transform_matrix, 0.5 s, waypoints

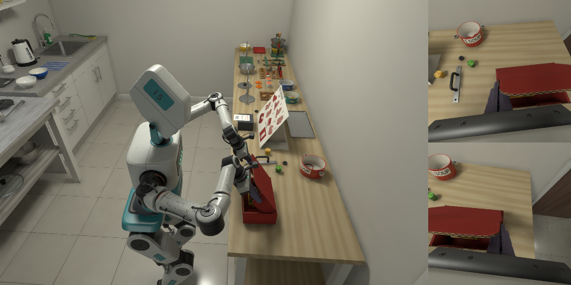R 513 -134 166, 53 -2 -85, -8 -100 -3, 2. L 521 87 167, 54 -2 -84, 0 -100 2, 2. Base. Camera 313 -1010 1166, -1 80 -61, 100 0 0
right matrix: 0.842 -0.078 0.534 0.513 -0.081 -0.997 -0.017 -0.134 0.534 -0.029 -0.845 0.166; gripper: 0.002
left matrix: 0.844 0.004 0.536 0.521 0.015 -1.000 -0.017 0.087 0.536 0.023 -0.844 0.167; gripper: 0.002
base: 0.000 0.000 0.000

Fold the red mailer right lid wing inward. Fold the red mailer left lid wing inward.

right matrix: 0.641 -0.071 0.765 0.524 -0.074 -0.997 -0.030 -0.134 0.764 -0.038 -0.644 0.134; gripper: 0.001
left matrix: 0.643 0.001 0.766 0.534 0.030 -0.999 -0.024 0.087 0.765 0.038 -0.643 0.135; gripper: 0.000
